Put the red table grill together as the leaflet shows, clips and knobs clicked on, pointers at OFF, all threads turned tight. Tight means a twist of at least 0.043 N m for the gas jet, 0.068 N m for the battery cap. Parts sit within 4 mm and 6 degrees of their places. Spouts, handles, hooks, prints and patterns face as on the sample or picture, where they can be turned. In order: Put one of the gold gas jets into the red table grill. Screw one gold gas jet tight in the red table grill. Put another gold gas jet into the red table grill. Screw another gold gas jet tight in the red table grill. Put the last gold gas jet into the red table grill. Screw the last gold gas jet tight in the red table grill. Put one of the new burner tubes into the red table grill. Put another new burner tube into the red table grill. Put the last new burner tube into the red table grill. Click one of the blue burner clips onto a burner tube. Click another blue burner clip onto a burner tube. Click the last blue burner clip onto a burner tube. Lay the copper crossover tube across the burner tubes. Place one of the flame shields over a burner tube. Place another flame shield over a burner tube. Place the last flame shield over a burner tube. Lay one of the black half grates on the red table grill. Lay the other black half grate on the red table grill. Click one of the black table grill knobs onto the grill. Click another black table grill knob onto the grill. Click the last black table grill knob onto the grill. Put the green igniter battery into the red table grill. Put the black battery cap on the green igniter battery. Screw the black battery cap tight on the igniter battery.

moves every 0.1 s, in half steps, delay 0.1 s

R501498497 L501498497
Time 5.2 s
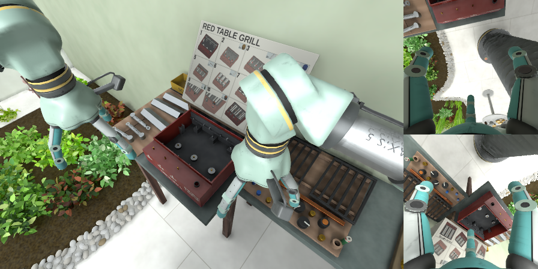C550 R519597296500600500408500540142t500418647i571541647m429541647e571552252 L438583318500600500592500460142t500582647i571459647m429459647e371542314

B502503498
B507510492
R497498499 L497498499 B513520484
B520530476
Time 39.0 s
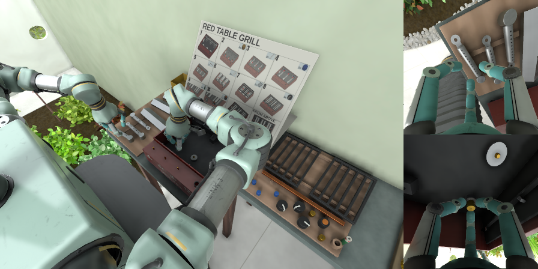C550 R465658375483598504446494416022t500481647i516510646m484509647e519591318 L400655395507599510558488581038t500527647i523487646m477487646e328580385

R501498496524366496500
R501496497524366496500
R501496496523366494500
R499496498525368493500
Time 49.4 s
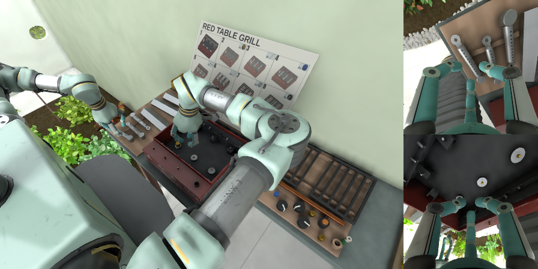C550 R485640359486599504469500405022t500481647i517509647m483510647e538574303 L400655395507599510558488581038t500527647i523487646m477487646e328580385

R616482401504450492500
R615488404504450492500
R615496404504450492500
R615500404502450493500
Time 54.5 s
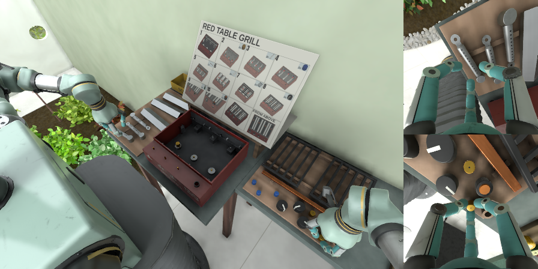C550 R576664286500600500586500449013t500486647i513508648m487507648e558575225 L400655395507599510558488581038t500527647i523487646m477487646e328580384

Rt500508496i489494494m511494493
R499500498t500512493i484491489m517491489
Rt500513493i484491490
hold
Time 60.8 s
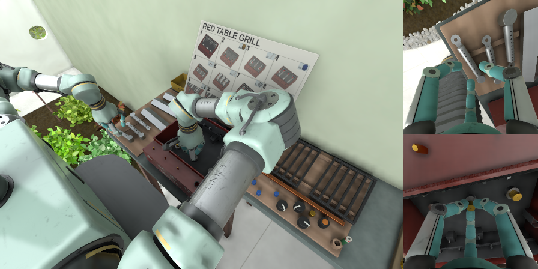C550 R482657359500600500491500600010t500487646i512507646m488506646e526568313 L400655395507599510558488581038t500527647i523487646m477487646e328580384

R499504496
hold
hold
R499500498500530500500t500513493i484491490m517490489
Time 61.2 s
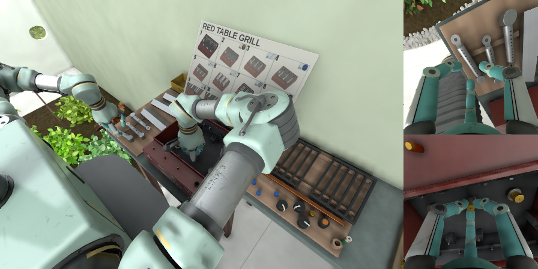C550 R482658359500600500491500600011t500487646i512507646m488506646e526568314 L400655395507599510558488581038t500527647i523487646m477487646e328580384

R499500498498558501500t500514493i483490489m518489489
R501500497491578505500t500514492m518489488
R502500499484586510500
R502500499486602507500
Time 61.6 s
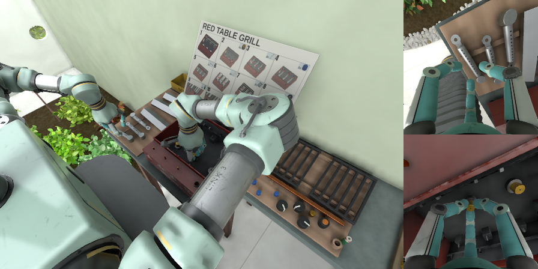C550 R482658359497600496531505595010t500487646i512506646m488506646e527571313 L400655395507599510558488581038t500527647i523487646m477487646e328580384

R501500497488620502500
R499500496492630494500
R499500496491634492500
R499498496492634490500
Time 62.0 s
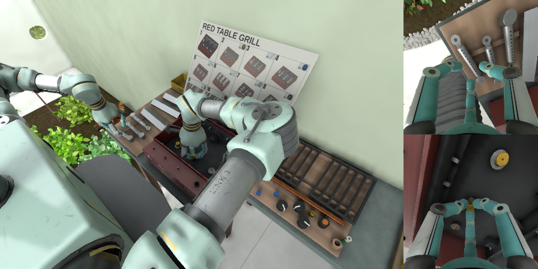C550 R482658360494600493588509547010t500487646i511506646m488506646e528575313 L400655395507599510558488581038t500527647i523487646m477487646e328580384

R499498496492636490500
R499498496492636490500e503530497
R499500496491636492500
R499498496491634492500
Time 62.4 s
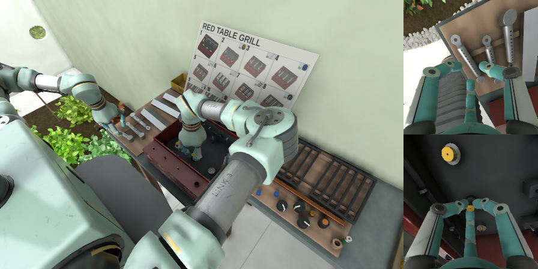C550 R482658360494600493594503466010t500487646i511506646m488506646e529579312 L400655395507599510558488581038t500527647i523487646m477487646e328580384

R499498496493634492500
R499498496492634490500
R499498498492636490500
R499498498491636492500
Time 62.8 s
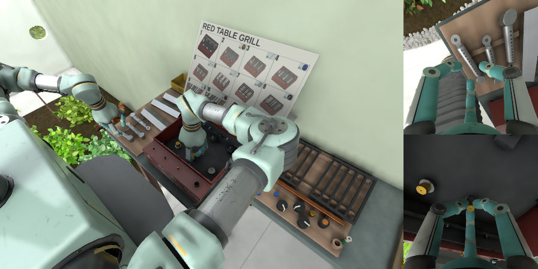C550 R482658359494600493548497412010t500487646i511506646m488506646e529583311 L400655395507599510558488581038t500527647i523487646m477487646e328580384

R499498498491636492500
R499498496491634492500
R499498496490634491500e497536497
R499498496490634491500
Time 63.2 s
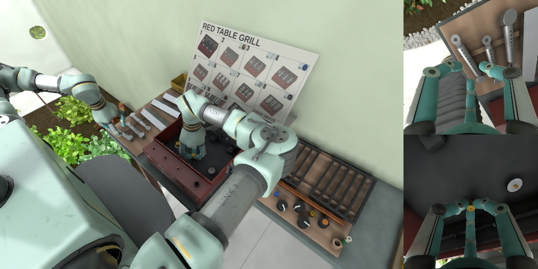C550 R482658360494600493458491410010t500487645i512506646m488506646e530589310 L400655395507599510558488581038t500527647i523487646m477487646e328580384

R499498496490634491500
R499498496492634490500
R499498496492634490500
R499498498493636492500
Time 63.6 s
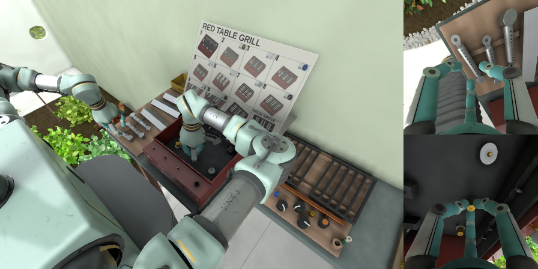C550 R482658359494600493408492461010t500487645i512506646m488506646e529595309 L400655395507599510558488581038t500527647i523487646m477487646e328580384

R499498498491636492500e490544495
R499498498491634492500
R499498498491626492500
R499498498494588494500
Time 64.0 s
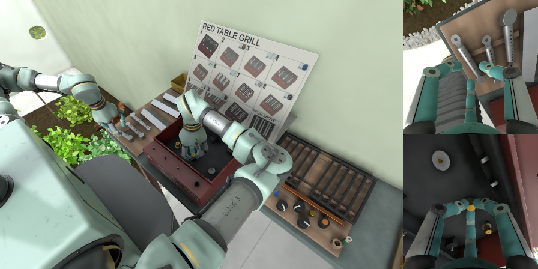C550 R482658360494600493409497541010t500487646i512506646m489506646e528602307 L400655395507599510558488581038t500527647i523487646m477487646e328580384

R499498496497546497500
hold
hold
hold
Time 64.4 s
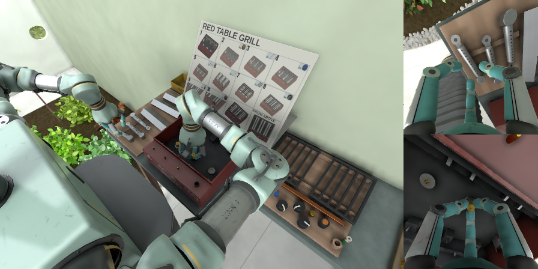C550 R482658360494600493425500566010t500487646i512506646m489506646e528604307 L400655395507599510558488581038t500527647i523487646m477487646e328580384

R499496496500498500500t500511495i486493492m513492492
Rt500504499i495498498m505497498
R499496498500498500500t500499500i501500500m499500500
R499496498500490500500t500498500i502501500m499501500
R501496497503452503500t500497499i503501499m498502499
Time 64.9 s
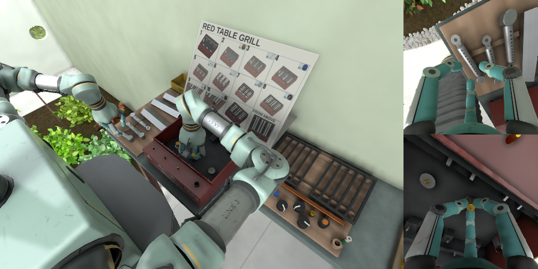C550 R482658360494600493424500565014t500485647i513507647m487507646e528603308 L400655395507599510558488581038t500527647i523487646m477487646e328580384

R501496496506410506500t500497499i503502499m498502499
R501496497509380508500m498502500
R501496497510368509500t500499500m498502500
R499496498508366510500t500499501i501501501m498501501
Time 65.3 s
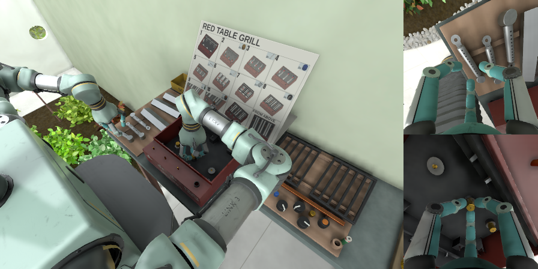C550 R482658359494600493402495517020t500482646i516508646m485509646e529598308 L400655395507599510558488581038t500527647i523487646m477487646e328580384

R501498497508366510500t500499501i501501501m498501501e503466508
R499498498510366509500
R499498498510366509500t500499500i500501500
R499496496510366509500
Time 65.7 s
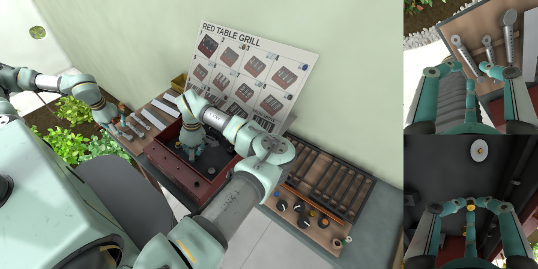C550 R482658360494600493422491439023t500481646i517509647m483510647e530591309 L400655395507599510558488581038t500527647i523487646m477487646e328580384

R501496496509366508500
R501496496509366508500
R501498497510366509500e498476505
R499498498508366510500
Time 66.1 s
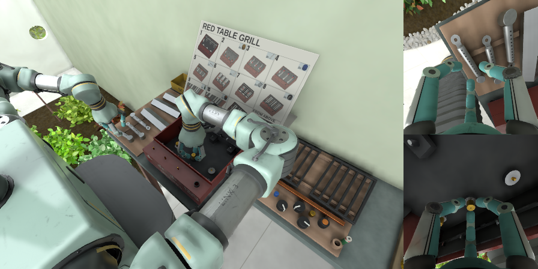C550 R482658359494600493503494400023t500480646i517510646m483510647e530585310 L400655395507599510558488581038t500527647i523487646m477487646e328580384

R501498497508366510500
R501496497510364509500
R501496496510364509500
R499496496510366509500
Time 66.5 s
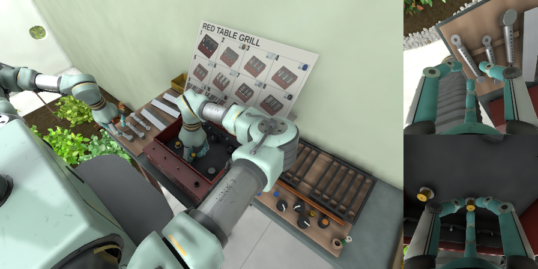C550 R482658360494600493569499427023t500480646i517510646m483510647e529580311 L400655395507599510558488581038t500527647i523487646m477487646e328580385

R499498496509366508500
R499498498510366509500
R499498498510366509500
R501498497508366510500e495488504
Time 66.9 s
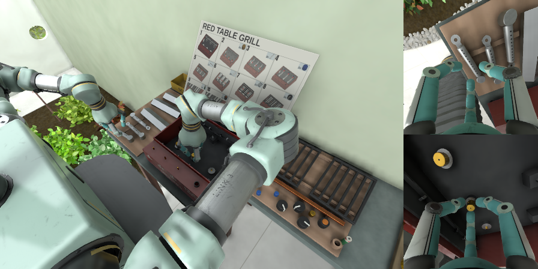C550 R482658360494600493600506501023t500480646i517510646m483510647e528576312 L400655395507599510558488581038t500527647i523487646m477487646e328580385

R501498496507366508500
R501496497509366508500
R501496497509372508500t500504500i497498500m504498500
R499496498506412506500i496498500
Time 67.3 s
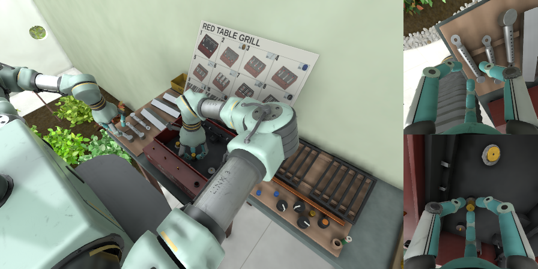C550 R482657360494600493566509574023t500480646i517510646m483510647e527573313 L400655395507599510558488581038t500527647i523487646m477487646e328580385

R499498496t500504500i496498500m505497500
Rt500504500i496498500m505497500
R499498496500506500500t500504500i496498500m502499500
R499498496497544497500t500499500i496497500m500500499
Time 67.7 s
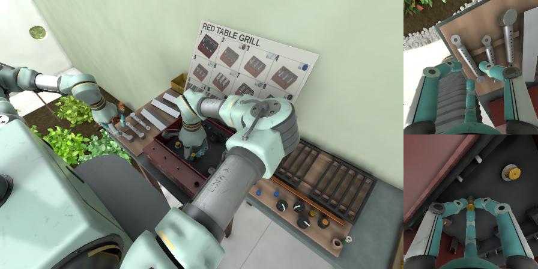C550 R482657360494600493543509590014t500485647i513508647m487507647e527572313 L400655395507599510558488581038t500527647i523487646m477487646e328580385

R499498496494584494500t500505497i494496496m508495495
R501498497493614492500t500509495i488493493m515491492
R501498496493624492500t500511495i486492491m516490491
R499498496493626492500t500512494i485492490m517490490
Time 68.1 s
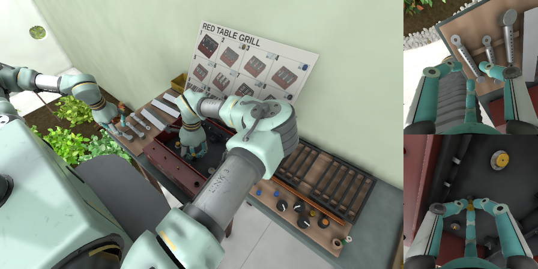C550 R482658360494600493581509558011t500486646i512506646m488507646e528574313 L400655395507599510558488581038t500527647i523487646m477487646e328580385

R499496496493626492500t500513493i483491489m518489488e506524498
R499496496493626492500t500514493m519488488
R499496496493626492500i483490489
R499496498493626492500
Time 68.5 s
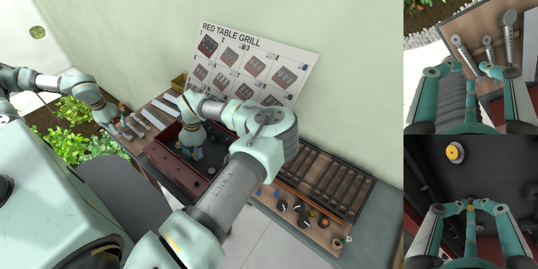C550 R482658360494600493599505484010t500487646i511507646m489507646e529578312 L400655395507599510558488581038t500527647i523487646m477487646e328580384

R499496498493626492500
R499496498493626492500
R499496498491626492500e502530495
R499496496491626492500
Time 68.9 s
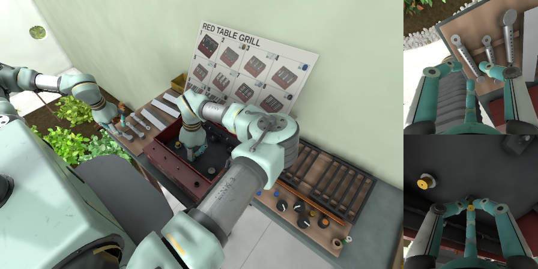C550 R482658360494600494559498419010t500487645i511507646m489507647e529582311 L400655395507599510558488581038t500527647i523487646m477487646e328580384

R499496496491626492500
R499496496492626490500
R499496498492626490500
R499496498492626490500
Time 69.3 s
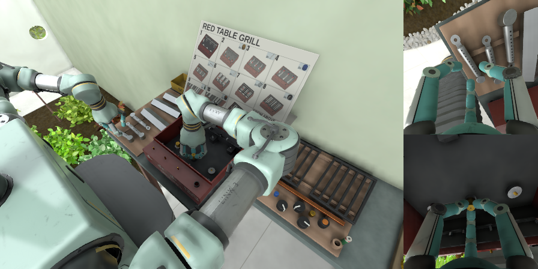C550 R482658359494600493486493401010t500487645i511507646m489507647e530587310 L400655395507599510558488581038t500527647i523487646m477487646e328579385

R499496498491626492500
R499496498491626492500t500512494i481490488m518487487
R499496496493626492500e496540495
R499496496493626492500
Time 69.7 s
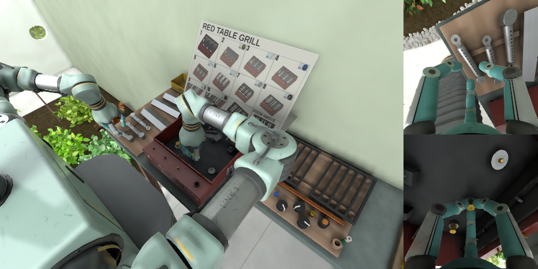C550 R482658360494600493420491440010t500487645i512507646m489507647e530592309 L400655395507599510558488581038t500527647i523487646m477487646e328579385

R499496496493626492500
R499496498491626492500
R499496498491624492500
R499496498491624492500
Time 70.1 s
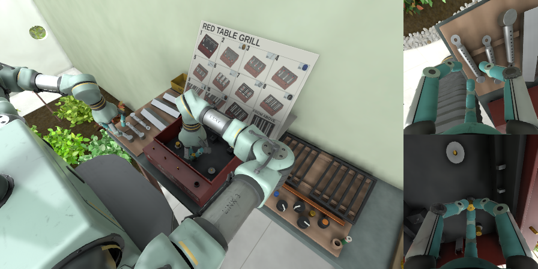C550 R482658360494600493401495514010t500487646i512507646m489507647e529599308 L400655395507599510558488581038t500527647i523487646m477487646e328580384

R499496496493626492500
R499496496493626492500
R501496496493618492500
R501496496494582496500
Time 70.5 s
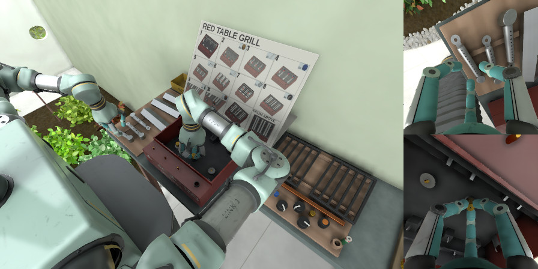C550 R482658360494600494446502584010t500487646i511506646m489507646e527605307 L400655395507599510558488581038t500527647i523487646m477487646e328580384

R499496496497542497500
Rt500511495i484493490m514488490
Rt500509496i486495492m512490492
Rt500510495i485493491m514489491
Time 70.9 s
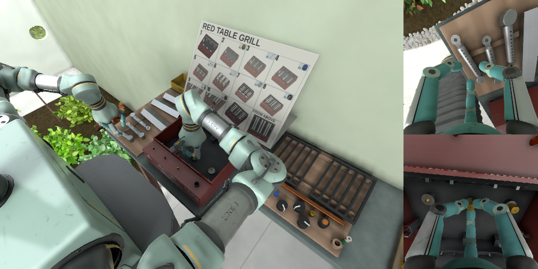C550 R482658360494600493462504593010t500486646i511507646m489506647e527606307 L400655395507599510558488581038t500527647i523487646m477487646e328580384

Rt500509495i487494492m513491492
R501496497
Rt500505498i494497496m507495496
Rt500500501i500500501m501500500
R501498497501498502500t500499500i501501500m499501500
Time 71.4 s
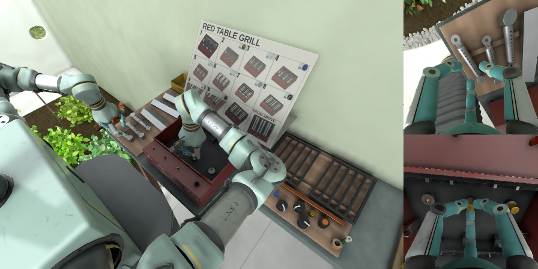C550 R482657360494600493462504592013t500485647i512508647m487507647e527606307 L400655395507599510558488581038t500527647i523487646m477487646e328580384

Rt500498500i502501500m498501500
R501500496501474502500t500496499i503502499m497501499
R501498496504430505500m497501500
R499498498506392506500t500499500
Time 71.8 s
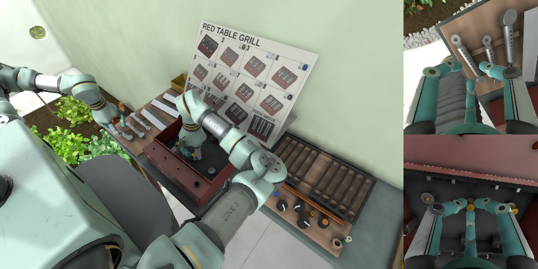C550 R482658359494600493447503585019t500482646i514509646m485508646e527605307 L400655395507599510558488581038t500527647i523487646m477487646e328580385

R499498498510372509500t500499500i502501500m498502500e508468506
R499498498510368509500
R501496496510366509500
R501496496510366509500i501500500
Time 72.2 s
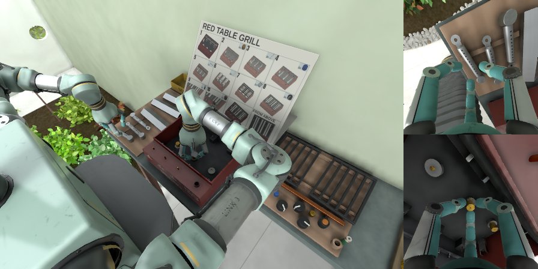C550 R482658360494600493402495521022t500481646i516510646m483509647e529599308 L400655395507599510558488581038t500527647i523487646m477487646e328580384

R501496497510366509500
R499498498507366508500
R499498498509366508500
R499498496509366508500
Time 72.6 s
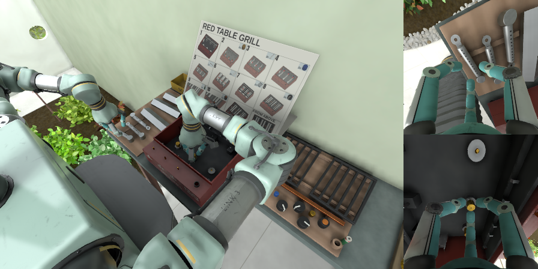C550 R482658360494600493425491434023t500481646i517510646m483510647e530591309 L400655395507599510558488581038t500527647i523487646m477487646e328580384

R501496496510366509500e501474504
R501496496508366510500
R501498497508366510500
R501498497510366509500
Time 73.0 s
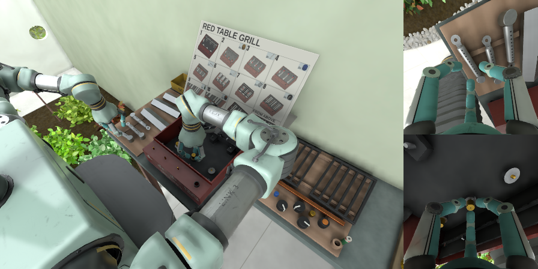C550 R482658359494600493488492401023t500481646i517510646m483510647e530586310 L400655395507599510558488581038t500527647i523487646m477487646e328580384

R499498498510366509500
R499496498510366509500
R499496496509366508500
R501496496509366508500
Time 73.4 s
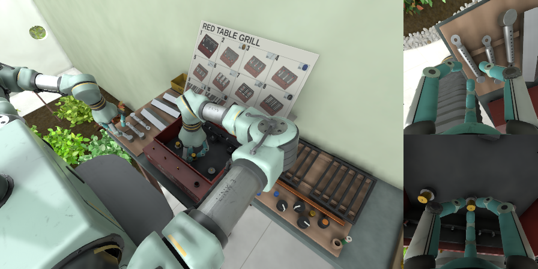C550 R482658360494600493565499424023t500481646i517510646m483510647e529581311 L400655395507599510558488581038t500527647i523487646m477487646e328580384

R499498496508366510500
R501498497508366510500
R501498497510366509500
R501496497510366509500
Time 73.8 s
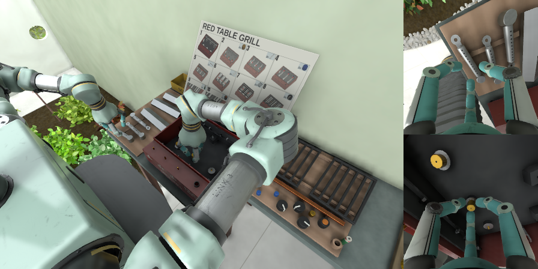C550 R482658360494600493600506496023t500481646i517510646m483510647e528576312 L400655395507599510558488581038t500527647i523487646m477487646e328580384

R499496496510364509500e495486504
R499498498510364509500
R501498496507366508500
R501498497506392506500t500504500i497498500m504498500
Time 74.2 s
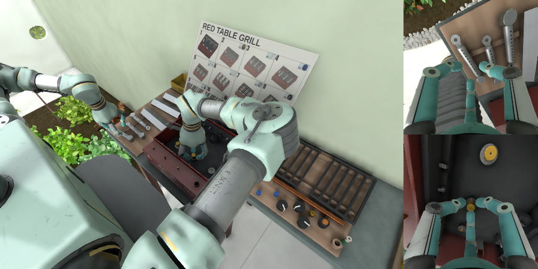C550 R482658360494600493570509571023t500481646i517510646m483510647e527573313 L400655395507599510558488581038t500527647i523487646m477487646e328580384

R499496498504436505500
R499498498t500504500i496498500m504498500
Rt500504500i496498500m504497500
R501498496499524498500t500504500i496498500m505497500
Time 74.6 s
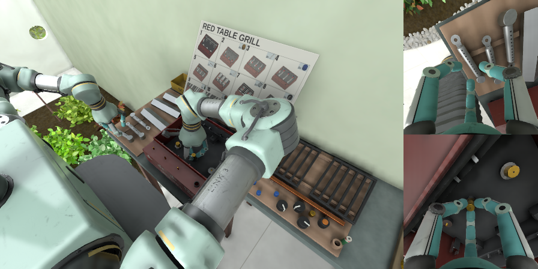C550 R482658360493600493547509588014t500485647i513508647m487507647e527572313 L400655395507599510558488581038t500527647i523487646m477487646e328580384

R501496496496566495500t500499500i496497500m500500499
R499498498493602492500t500505498i494496497m507496496
R499498498493620492500t500511494i487492491m514491491
R499498496493624492500t500515492i482490487m519488488
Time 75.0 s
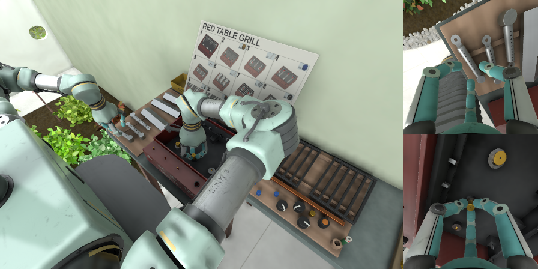C550 R482658360494600493589509545011t500486646i511506646m488507646e527574313 L400655395507599510558488581038t500527647i523487646m477487646e328580384

R501498496493626492500e507526496
R501496496493626492500i483491489
R501496496493626492500
R499496496493626492500
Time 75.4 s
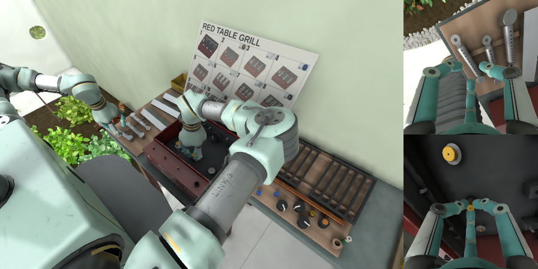C550 R482658360494600494598505479010t500487646i511506646m488507646e529578312 L400655395507599510558488581038t500527647i523487646m477487646e328580384

R499496496491626492500
R499496496491626492500
R499496496491626492500
R499496496492626490500
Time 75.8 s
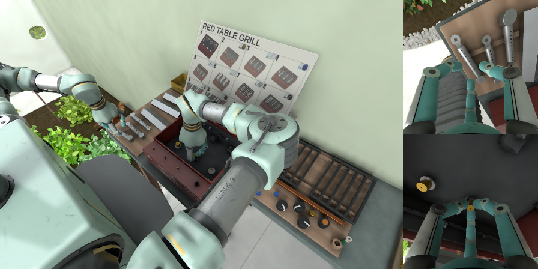C550 R482658360493600493547497412010t500487646i511507646m488507646e529581311 L400655395507599510558488581038t500527647i523487646m477487646e328580384

R499496496492626490500e499532498
R499496496492626490500
R499496496491626492500
R499496496491626492500
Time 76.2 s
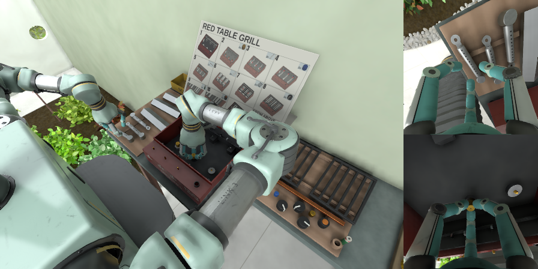C550 R482658359494600493481492402010t500487645i511507646m489507646e530587310 L400655395507599510558488581038t500527647i523487646m477487646e327580384

R499496496491626492500
R499496496493626492500
R499496496493626492500m518487488
R499496498493626492500
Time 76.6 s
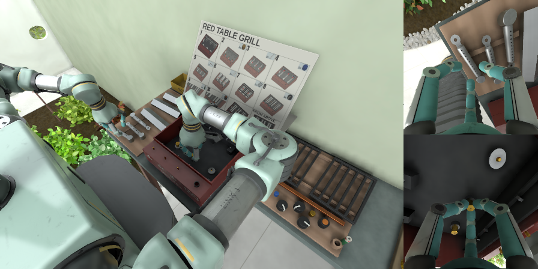C550 R482658359494600494417491444010t500487645i511507646m488507646e530592309 L400655395507599510558488581038t500527647i523487646m477487646e327580384

R499496498491626492500
R499496498491626492500e490538497
R499496498491626492500
R499496498491626492500
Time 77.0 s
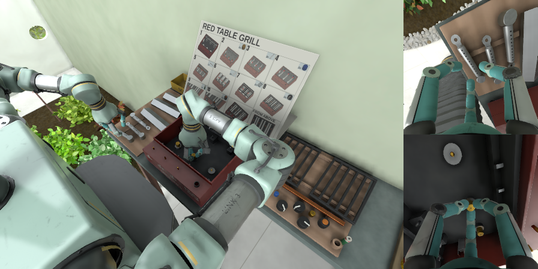C550 R482658359494600493404496528010t500487645i511507646m489507646e529598308 L400655395507599510558488581038t500527647i523487646m477487646e328580384

R499496498493626492500
R499496498492626490500
R499496498492624490500
R499496498494602494500
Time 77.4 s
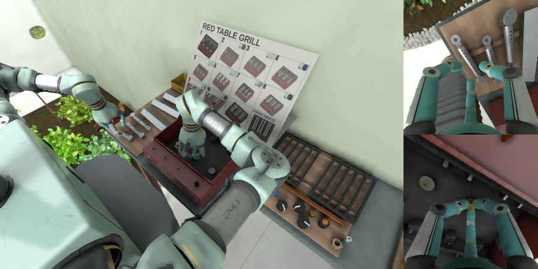C550 R482658359494600493443502582010t500487646i511506646m489507646e527604307 L400655395507599510558488581038t500527647i523487646m477487646e328580384

R499496498497562497500i482492488m517487488
hold
hold
hold
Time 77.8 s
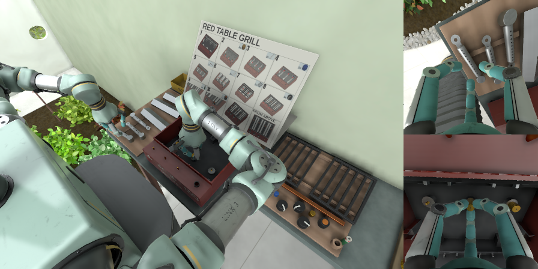C550 R482658360494600494467504594010t500487646i511506646m489506646e527607307 L400655395507599510558488581038t500527647i523487646m477487646e328580384

hold
Rt500507497i491496495m509494495
R501496497500498500500t500501500i500500501m501500500
Rt500499500i501501500m499501500
R501498496501490502500t500498500i502501500m498501500
R501498496501454504500t500497499i503502499m497501499
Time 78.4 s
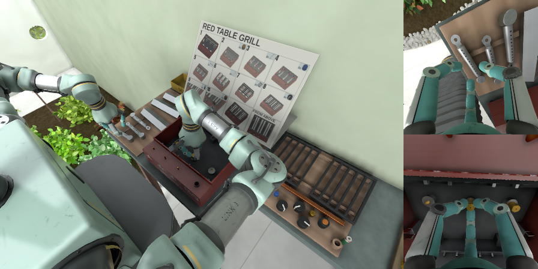C550 R482658360494600493466504594014t500485647i513507647m487508647e527606307 L400655395507599510558488581038t500527647i523487646m477487646e328580384

R501498496504414507500t500497499
R501498497507388508500t500499500m498501500
R499498498509378508500t500499500m498502500
R499498498509376508500i501501500e504470507
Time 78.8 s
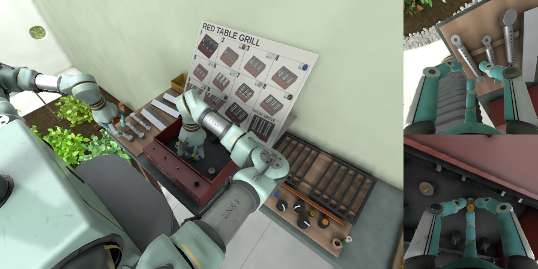C550 R482658360494600493424500565020t500482646i516509646m485508646e528601308 L400655395507599510558488581038t500527647i523487646m477487646e328580385

R499498496507374508500t500499500
R501498496507374508500t500499501
R501496496508374510500i501500501m499500501
R499496498508374510500
